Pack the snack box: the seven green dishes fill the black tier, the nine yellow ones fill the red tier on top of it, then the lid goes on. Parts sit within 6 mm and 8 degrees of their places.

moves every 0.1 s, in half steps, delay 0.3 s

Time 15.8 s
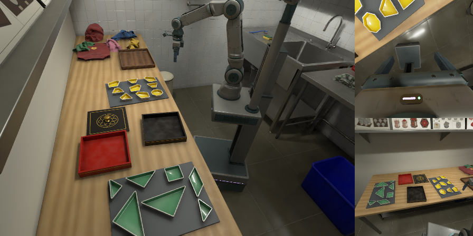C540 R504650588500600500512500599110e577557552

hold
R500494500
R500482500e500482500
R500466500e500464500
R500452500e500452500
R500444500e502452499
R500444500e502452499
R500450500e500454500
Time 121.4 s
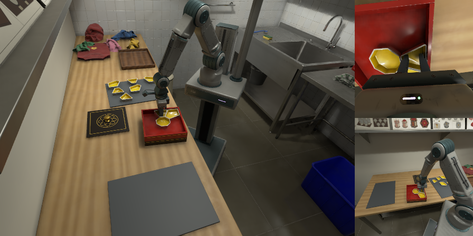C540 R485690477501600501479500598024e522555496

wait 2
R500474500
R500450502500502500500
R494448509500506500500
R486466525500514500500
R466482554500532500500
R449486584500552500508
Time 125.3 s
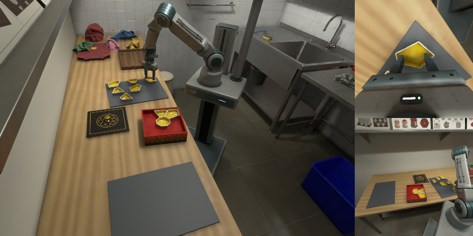C540 R457696591501600499591499459054e485570541

hold
hold
hold
hold
R500474500500502502506
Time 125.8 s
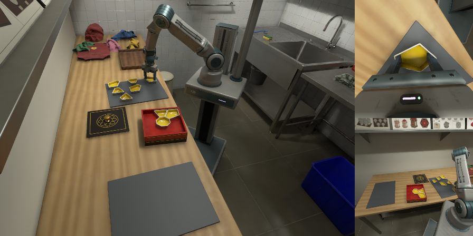C540 R457699591501600499592499460068e483572542

R500446498500500502500
R500424490500492502500
R502422474500482500500
R502428443500460498500
R505436413500438498500
R506454390500422500500
R508470383500418500500
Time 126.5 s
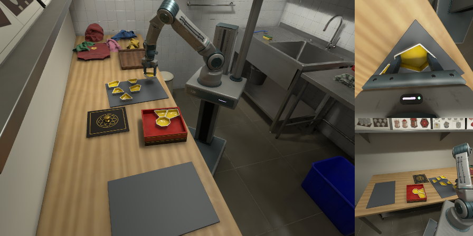C540 R457685587500600499594500467069e493561536

R508486381500414500500
R509494379500414500500
R511498379500414500500
R511500379498416500500
R510500381498414500500
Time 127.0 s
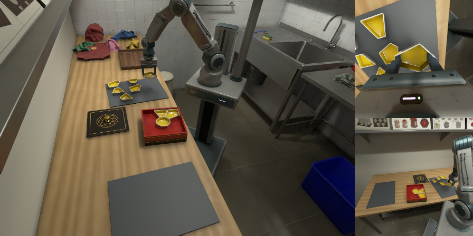C540 R459676563500600499596500527069e505551528

R512500382500414500500
R513500380500414500500
R515500378500416500500
R515500380500416500500
R517498381500416500500
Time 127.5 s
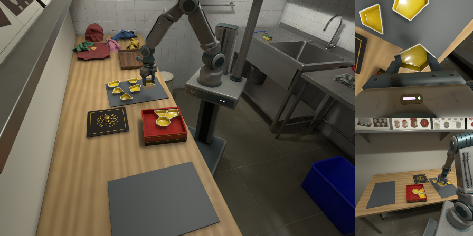C540 R462676530501600500545500589069e515547520

R517500381500414500500
R517502381498414500500
R517506381498414500500
R518508383500418500500
R518510391500424502500
